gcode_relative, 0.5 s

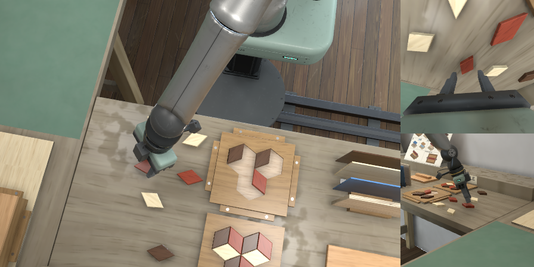R 518 -202 44, 26 -29 -92, 75 66 0, 50. Camera 700 -30 990, -28 -6 -96, -19 98 0

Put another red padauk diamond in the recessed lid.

G91 G1 X0.8 Y-0.4 Z-15.4
